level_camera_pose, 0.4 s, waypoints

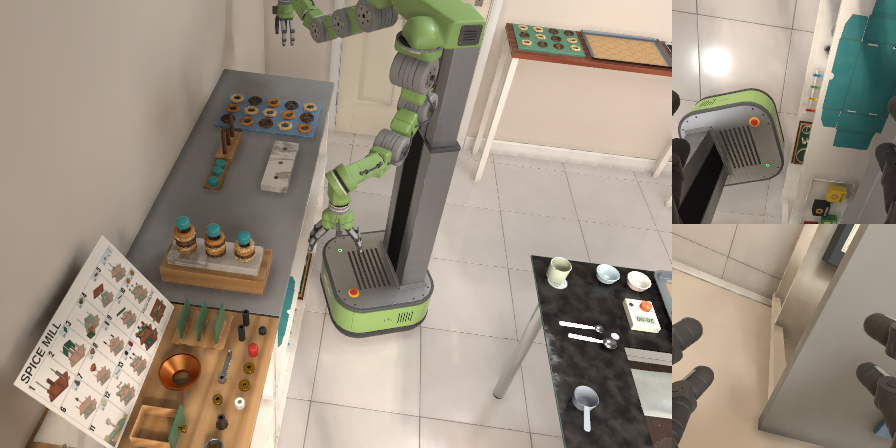R -145 1156 2349, 0 100 -4, 31 -4 -95, 102, tips 18 -59 147, 18 59 147, -18 59 147, -18 -59 147. L 84 1240 1189, 0 100 0, -100 0 0, 126, tips 18 74 147, 18 -74 147, -18 -74 147, -18 74 147. Base. Camera 1311, 5 70 72, 100 -7 0
R464789837500600496531496405102t500500500i500500500m500500500r500500500 L521810547500600500400500500126t500500500i500500500m500500500r500500500 B500500500

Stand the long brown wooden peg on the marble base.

R461789828500600491538491408075t500511500i500482500m500482500r500518500
